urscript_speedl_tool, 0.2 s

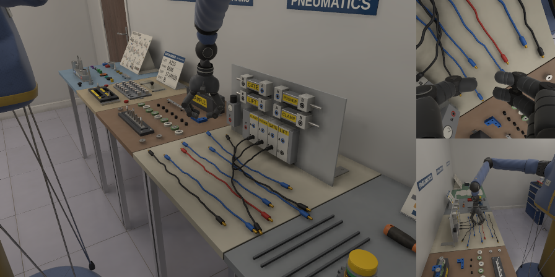R -35 483 1197, -9 99 9, -99 -10 13, 27, tips 0 -25 158, 15 24 160, -15 24 160. Base. Camera 639, -1 43 90, 100 3 0

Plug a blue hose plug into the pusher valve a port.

speedl(in_tool([-0.104, 0.161, -0.018, 0.05, 0.09, -0.70]), a=5)
rq_move(210)
set_thumb([0.000, 0.000, 0.000])
set_index([0.000, 0.000, 0.000])
set_middle([0.000, 0.000, 0.000])
set_base([0.000, 0.000, 0.00])
